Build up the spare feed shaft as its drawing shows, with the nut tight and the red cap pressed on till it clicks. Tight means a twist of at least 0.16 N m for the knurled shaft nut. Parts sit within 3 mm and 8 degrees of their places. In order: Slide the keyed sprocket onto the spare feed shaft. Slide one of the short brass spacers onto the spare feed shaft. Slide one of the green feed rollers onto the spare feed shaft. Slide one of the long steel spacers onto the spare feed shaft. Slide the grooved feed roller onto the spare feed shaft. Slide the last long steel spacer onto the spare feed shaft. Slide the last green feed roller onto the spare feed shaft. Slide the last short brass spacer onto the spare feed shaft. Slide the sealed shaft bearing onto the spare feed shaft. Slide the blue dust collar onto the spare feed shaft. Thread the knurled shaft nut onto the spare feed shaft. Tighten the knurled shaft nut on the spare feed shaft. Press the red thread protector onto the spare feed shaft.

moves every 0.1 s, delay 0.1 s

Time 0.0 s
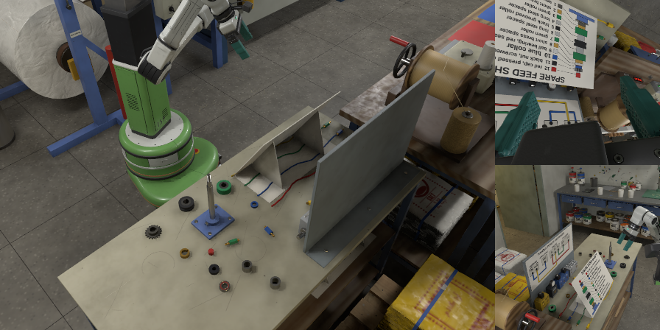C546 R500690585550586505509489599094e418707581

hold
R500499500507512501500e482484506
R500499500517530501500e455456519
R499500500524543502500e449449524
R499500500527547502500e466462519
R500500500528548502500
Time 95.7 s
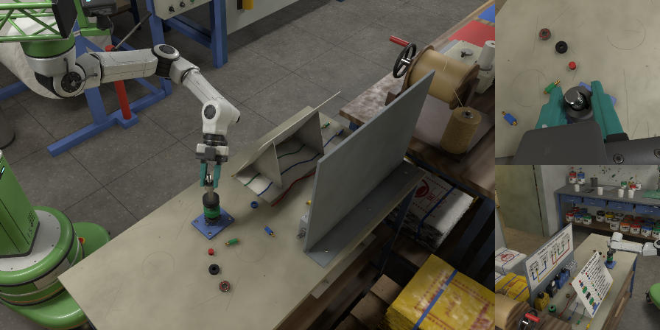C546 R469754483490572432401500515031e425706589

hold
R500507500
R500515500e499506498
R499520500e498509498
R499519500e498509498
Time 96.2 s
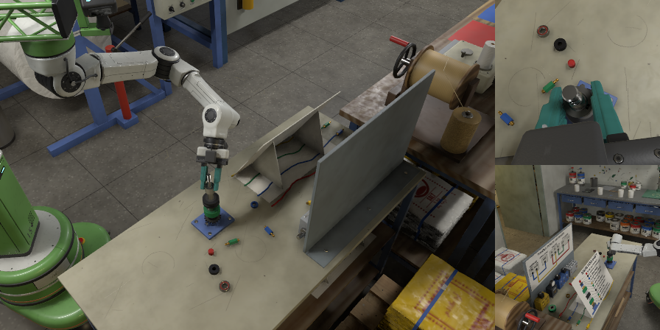C546 R469759483489572432401500515031e425708588

R500518500
R500516500500500500516
R500510500
hold
R500500500
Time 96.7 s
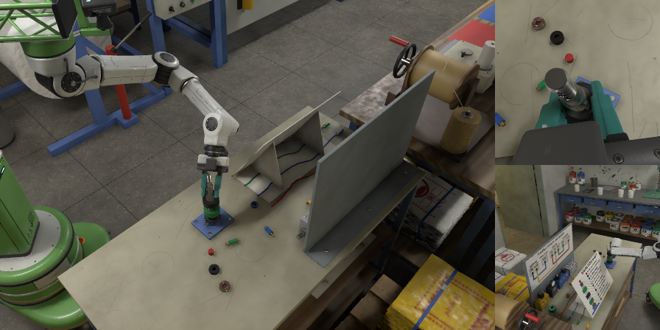C546 R469766483490572432401500515032e424712587

hold
hold
hold
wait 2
R499487500500500500529
R499473500
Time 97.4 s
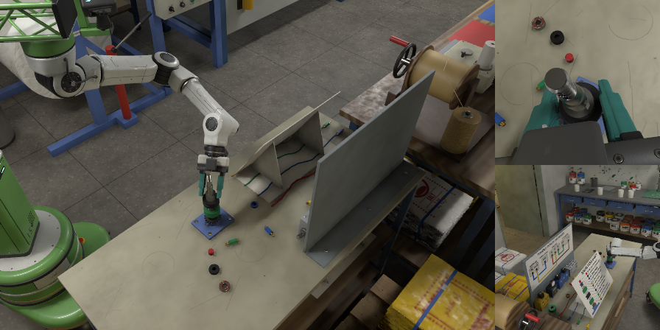C546 R469764483490572432401500515047e424711587

R500459498501499500500e507473505
R500451493501498500500e510466504
R500447487501495500500e513461500
R503449482502492500500e514459497
R512457477504487500500e519456488
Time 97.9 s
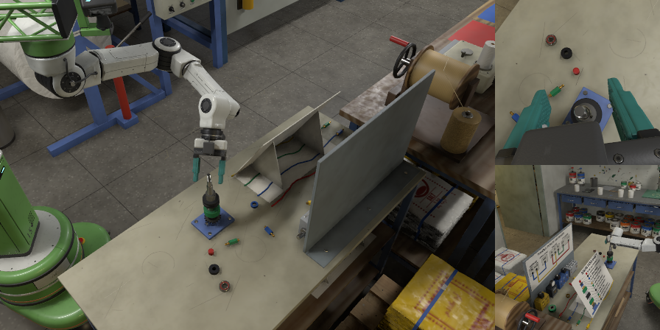C546 R470740478495574433400500508076e430694588

R521467474505484501500e523456478
R528476474505482501500e523459474
R530482476505481501500e520463472
R531487477505481500500e518464469
R531487477505481501500e517463464
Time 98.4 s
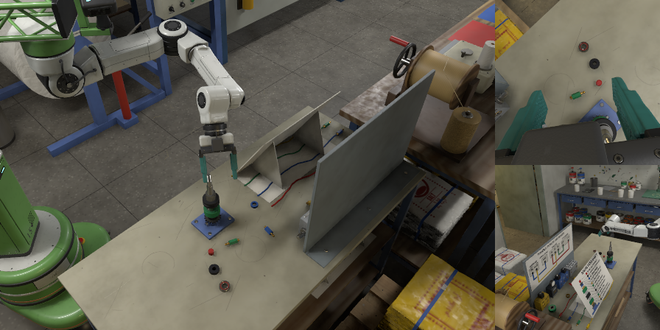C546 R483728465513580441403499477076e441673574

R530488478504482501500
R527488480504484500500
R521491485503487500500
R514492489503491500500
R508496495502495500500
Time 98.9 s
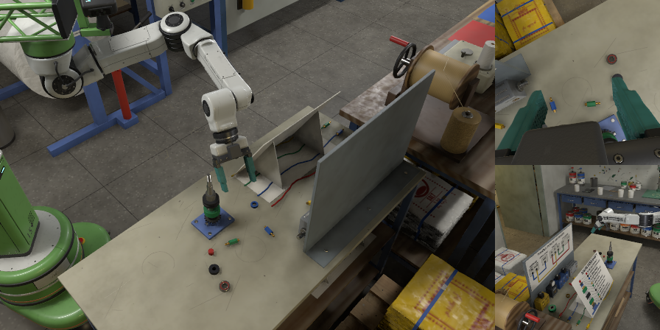C546 R495723456526584452412500453076e446661559

hold
hold
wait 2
B501501500
B504503500
B507506500
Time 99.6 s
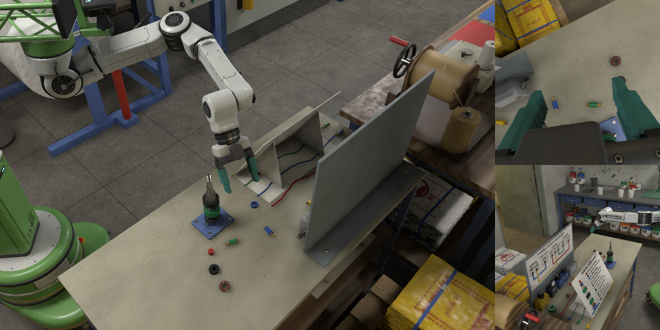C546 R496723456526584453413500451076e447660558

R500500500 B509508500
B512511500
B515513500
B518515500
B520517500
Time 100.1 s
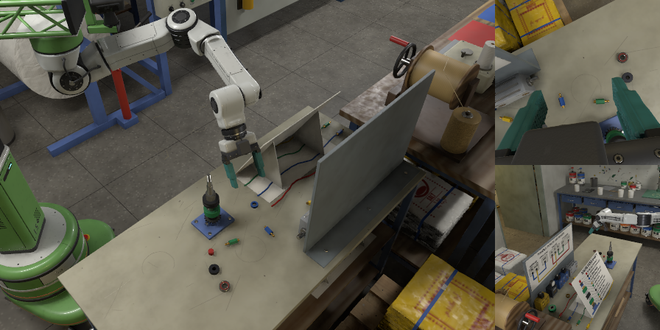C546 R503723462526584453413500451076e454660565

B522520500
B525522500
B527523500
B529525500
B531527500
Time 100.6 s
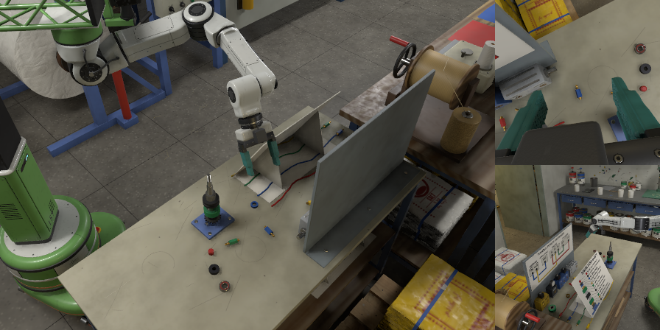C546 R515723475526584453413500451076e467660578

B533529500
B534530500
B535531500
B537532500
B538533500
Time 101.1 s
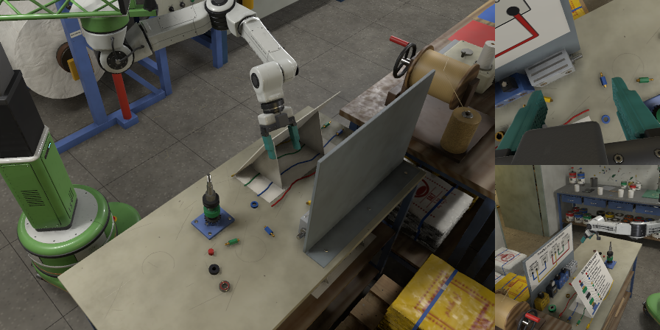C546 R532723493526584453413500451076e484660597

B538533500
B539534500
B540535500
B540535500
B539534500
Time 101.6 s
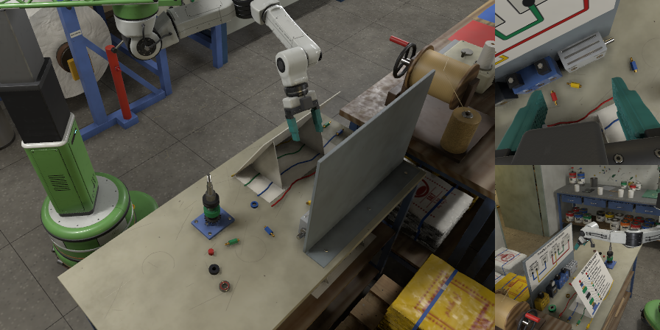C546 R552723513526584453413500451076e504660617

B539534499
B539534500
B539533500
B538532500
B536532500
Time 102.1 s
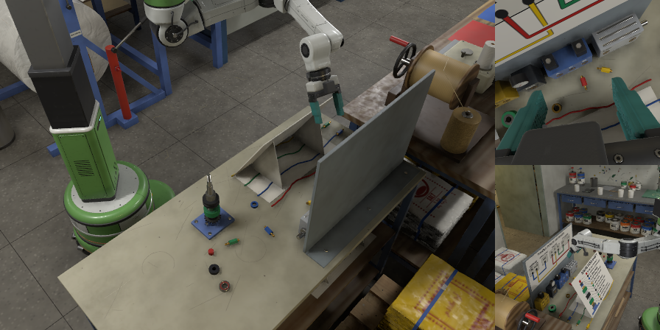C546 R571723533526584453413500452076e523660637

B535531500
B534530500
B532528500
B530526500
B529525500
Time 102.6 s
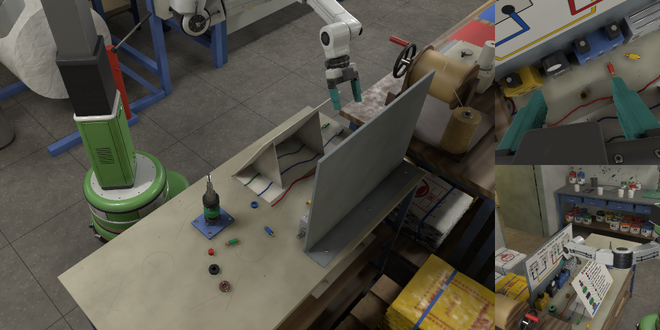C546 R588723551526584453413500452076e540660654

B527523500
B524521500
B522519500
B520517500
B517515500
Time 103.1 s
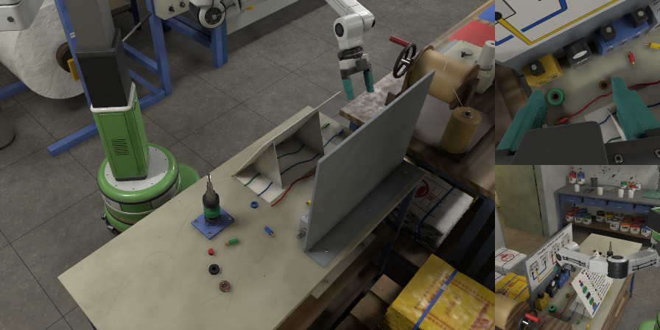C546 R601723564526584453413500452076e552660667

B514513500
B511510500
B509507500
B506505500
B503503500
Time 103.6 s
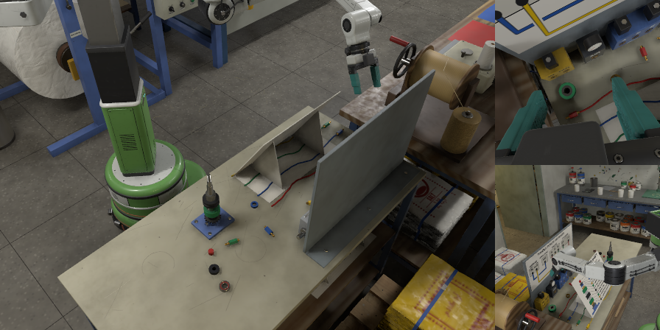C546 R607723570526584453413500452076e557660672

hold
hold
hold
hold
R508501507
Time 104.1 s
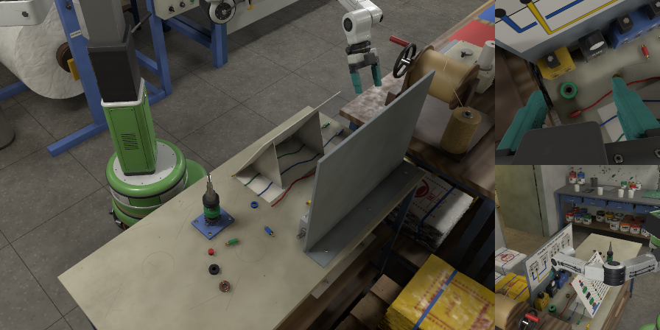C546 R607723571526584453413500452076e557660672

R517505515
R524516520500499501500
R524528519
R518541515501499500500e502526503
R510549510501499500500e503525498
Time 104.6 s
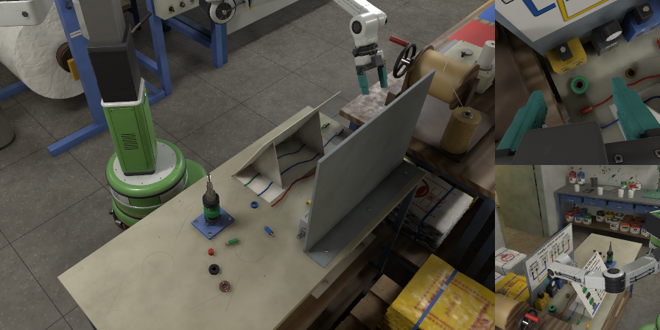C546 R617734579526585453413499451076e558671675

R504552504501499500500e503527496
R502553502e502531495
R501553501e503531492
R500554500501499500500e502531490
R501554499e500532490
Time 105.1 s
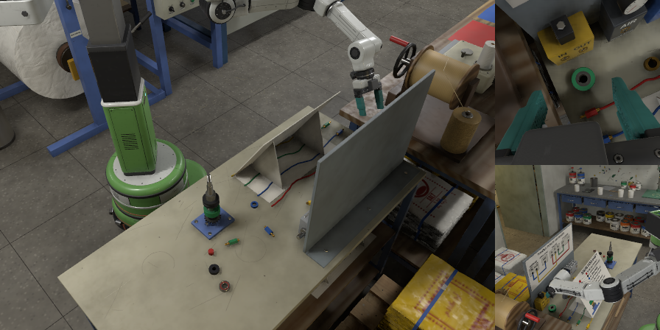C546 R618762580526585455414500450076e559687672

R501552497e500532487
R501550496500499500500
R502544495
R503534495
R503523495
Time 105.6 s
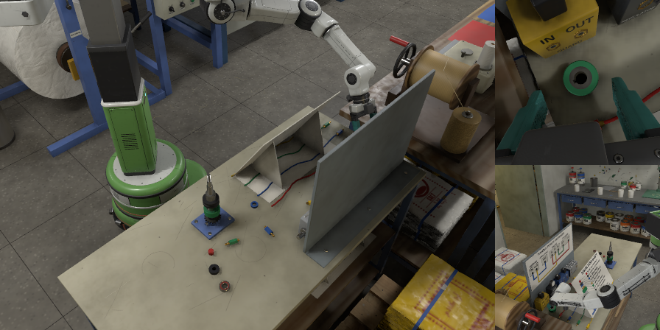C546 R619786578526585455414499449076e558703665

R502511496501500500500
hold
hold
hold
R502507496
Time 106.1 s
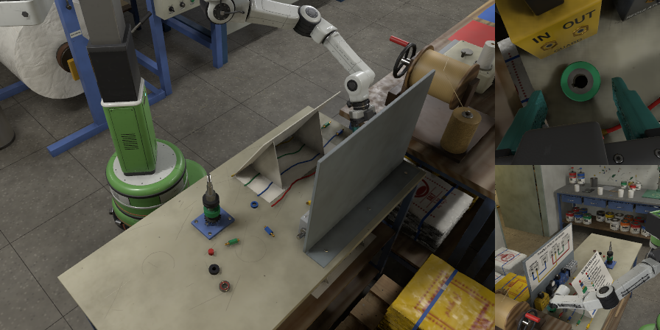C546 R620789577526586456414500449076e558705663

R504514492
R504519488500499500500
R505519489
R505517490e498512482
R504513493500500499460e498509487
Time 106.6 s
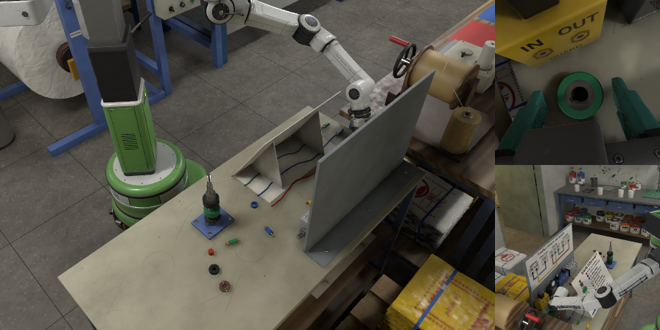C546 R622798572526586456415500448076e557713654

R503507496500500499460e499505492
R501504498500500500460e499503496
hold
hold
R500499500500500500460
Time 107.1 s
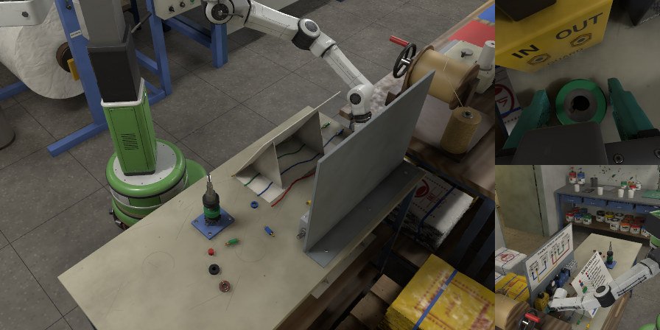C546 R623800571527586456415500448059e557714652

R500499500500500500460
R500499501500500500490
R500499500500500500490
R500499500500500500490
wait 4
R500487500500499500500
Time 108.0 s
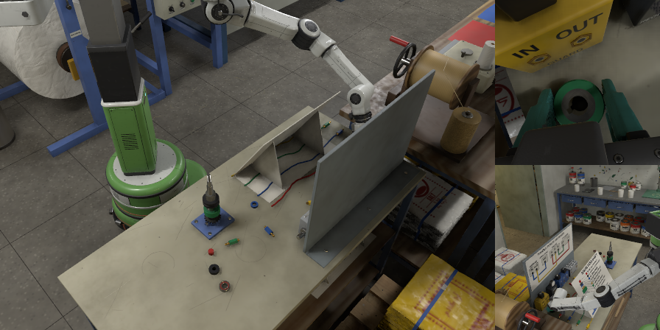C546 R623800571527586456415500448054e557714652

R500473501500497500500
R500458501500494500500
R500450501500491500500e512452511
R501445501500487500500e511444508
R502443501500485500500e509444503
